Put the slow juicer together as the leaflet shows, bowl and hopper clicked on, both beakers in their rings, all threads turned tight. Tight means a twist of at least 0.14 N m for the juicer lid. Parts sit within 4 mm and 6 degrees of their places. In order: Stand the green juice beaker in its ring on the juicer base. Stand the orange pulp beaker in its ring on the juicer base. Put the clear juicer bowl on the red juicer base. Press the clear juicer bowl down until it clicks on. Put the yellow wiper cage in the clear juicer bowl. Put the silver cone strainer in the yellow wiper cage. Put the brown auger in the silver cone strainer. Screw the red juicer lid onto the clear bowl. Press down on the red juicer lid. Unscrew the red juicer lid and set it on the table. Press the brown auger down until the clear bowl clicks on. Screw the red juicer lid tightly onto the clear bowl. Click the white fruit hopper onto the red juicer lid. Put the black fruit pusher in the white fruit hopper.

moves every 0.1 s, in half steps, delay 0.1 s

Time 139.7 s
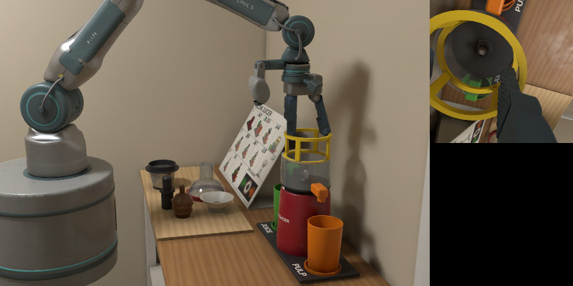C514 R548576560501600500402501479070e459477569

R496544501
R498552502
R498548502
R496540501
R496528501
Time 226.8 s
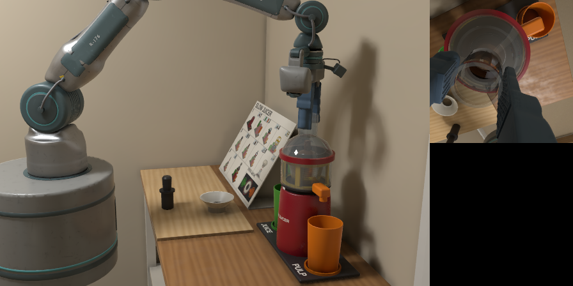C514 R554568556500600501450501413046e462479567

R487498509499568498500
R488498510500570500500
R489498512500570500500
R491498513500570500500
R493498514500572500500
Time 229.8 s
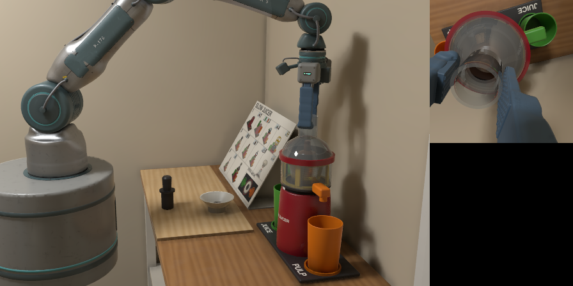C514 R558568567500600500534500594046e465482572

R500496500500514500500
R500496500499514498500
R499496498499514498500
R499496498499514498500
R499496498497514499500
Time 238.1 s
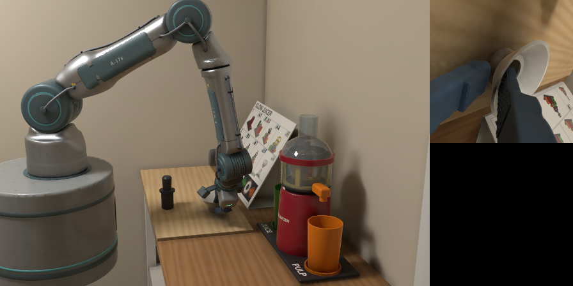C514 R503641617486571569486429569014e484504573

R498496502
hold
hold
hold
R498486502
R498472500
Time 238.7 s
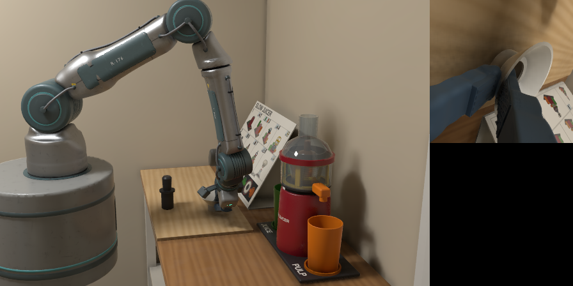C514 R503641617486571569486429569003e484504573

R501448494500504500500
R509428486500510500500
R519410475500516500500
R526404468500520500500
R534402460500524500500
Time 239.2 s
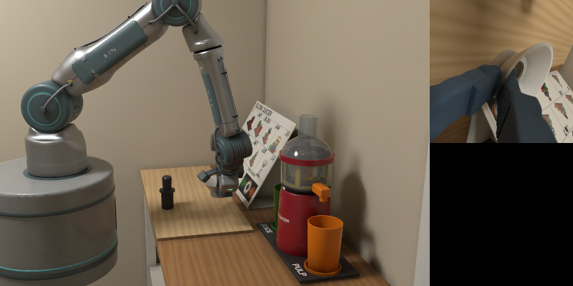C514 R505626614491571570490429570003e475492571

R534402457500526500500
R536404456500528500500
R538406454500528500500
R542408454500528498500
R541408451500530498500
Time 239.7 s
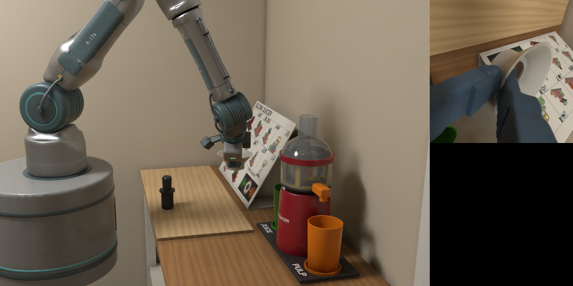C514 R515601603507571570508430571003e458476566

R542410449500532500500
R542410448500532500500
R543412446500532500500
R544412444499532498500
R545414442499530498500
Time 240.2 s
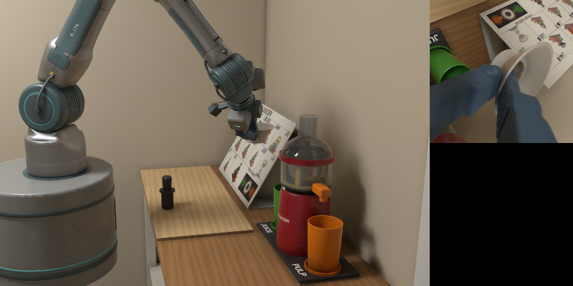C514 R527578589527571565527430566003e443466564

R547414442499530498500
R547418440500530500500
R548420437500528500500
R551424433500526497500
R553434431500524497500
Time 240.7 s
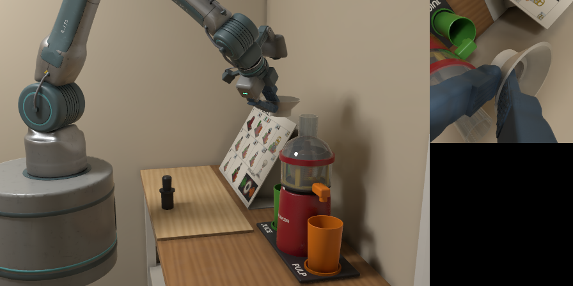C514 R540556573543571556544430556003e434463563

R546460437499520498500
R539488450499516499500
R523514469499510499500
R510528484501508499500
R500520497
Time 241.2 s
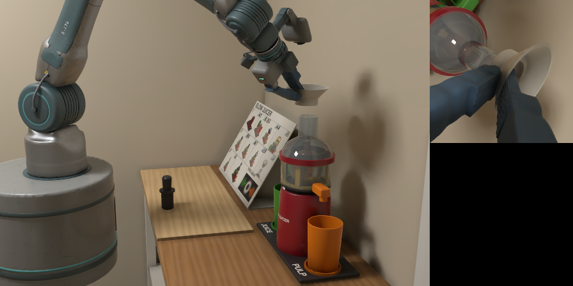C514 R552549558551571548552430549003e437465560

R496506502
hold
hold
R497498500
hold
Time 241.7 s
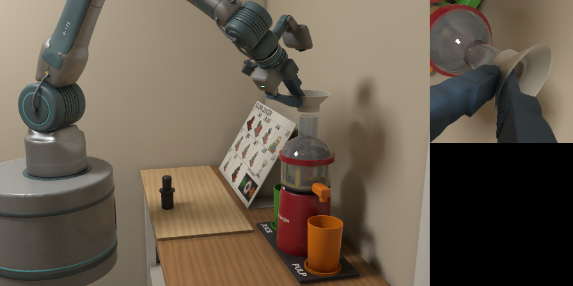C514 R552552557553571547553429547003e438465559

R497500500499500499500
R497504497
R497506497499500499500
R498508496
R499508499
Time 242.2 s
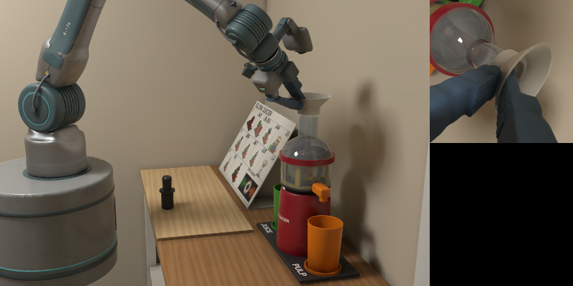C514 R552554557553571547552429548003e438465559

R497508500
R496506502
R496508502
R497508500
R497508500
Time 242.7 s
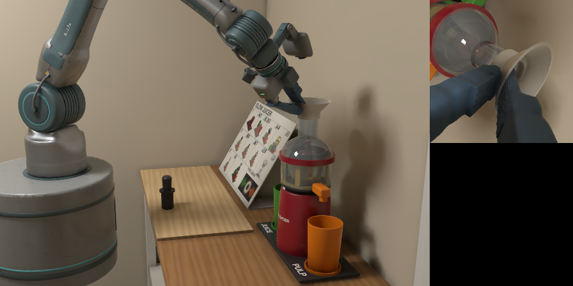C514 R552557557553571547552429548003e440466558

R497508500
R496506502
R496504502
R496504502
hold
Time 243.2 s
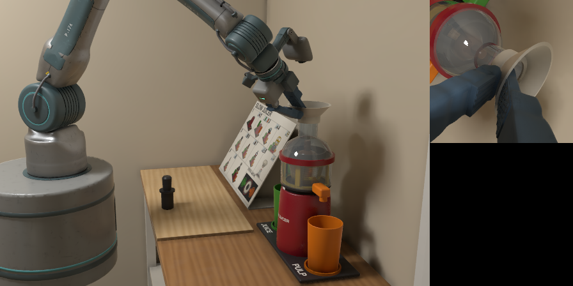C514 R552559557553570547552429548003e441467558

R497498500500500500500
hold
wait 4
R496504502495500503500
R496510502492500506500
R496518502491500510500
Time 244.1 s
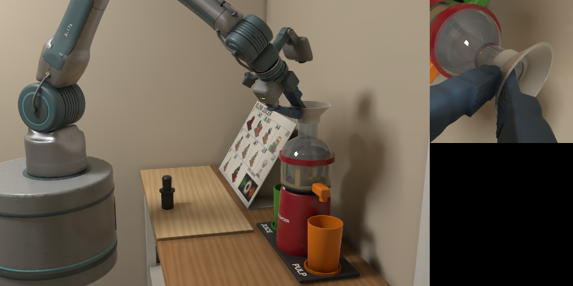C514 R552559556553571546552430548003e441467558

R499524501489500512500
R499528501488500513500
R497532503488500513500
R497534503
hold
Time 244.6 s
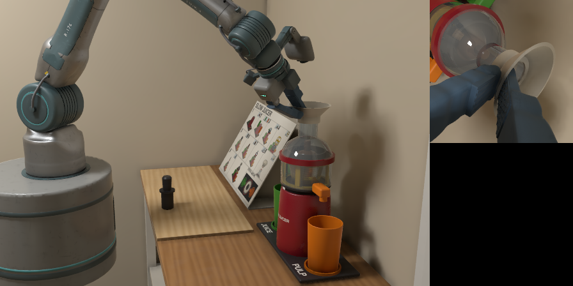C514 R552559556551574544555433550003e442467558

R497526503496500507500
R496516502500500503500
R496508502501500499500
R496502502503500497500
R496500502503500497500
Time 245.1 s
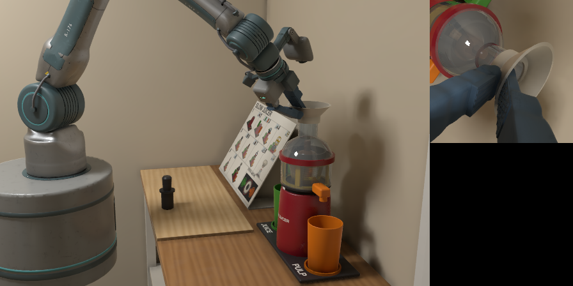C514 R552559556553571546553430548003e441467558

hold
hold
R496496502
R496492502
R496488502
R496486502
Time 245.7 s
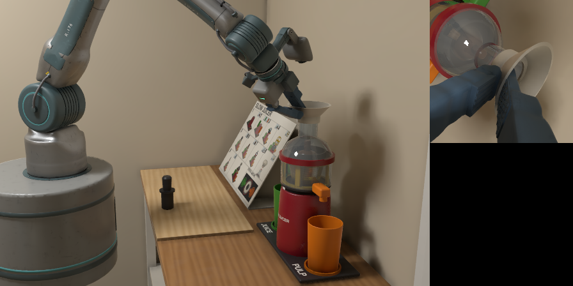C514 R552559556553571547552429548003e441467558

R496490502
hold
R497500500
R497504500
R497506500
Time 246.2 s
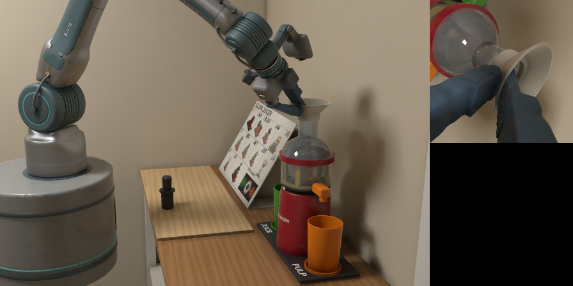C514 R552557557553571547552429548003e440466558

R496506502
R496510502496500504500
R496514502492500509500
R496522502489498512500
R499530501487498515500
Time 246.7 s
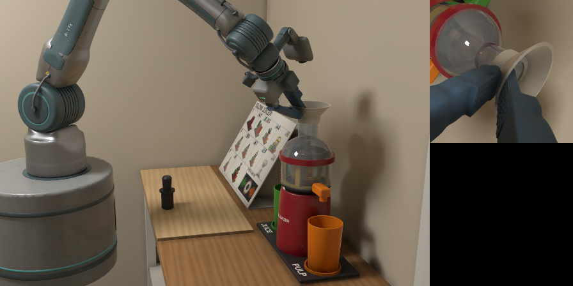C514 R552559557552572546553430548003e441467558

R499536501485500516500
R497540503485500516500
R497542503487500515500
hold
R499530501495500506500
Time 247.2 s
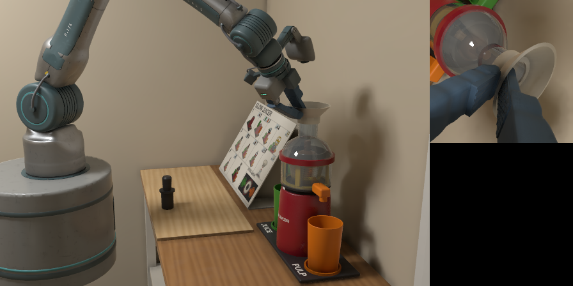C514 R552559557549576543556435552004e442467559

R499518501501500499500
R499508501504500496500
R497498500505500494500
R497498500503500497500
hold
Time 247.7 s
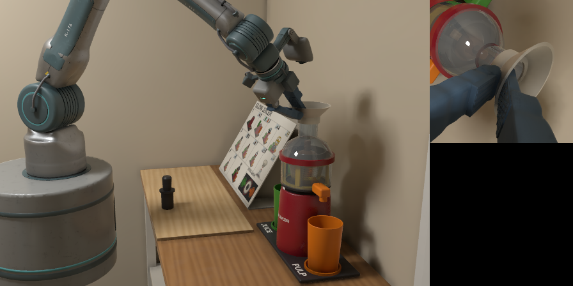C514 R552559556553571546552430548003e441467558

hold
R494496500500500500500
hold
hold
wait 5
R496496502500500500536
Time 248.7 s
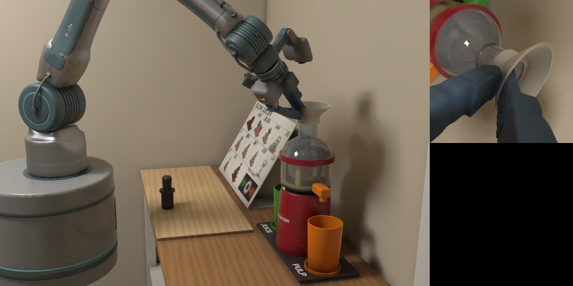C514 R552559557553571547552429548003e441467558

hold
hold
hold
hold
R493492499
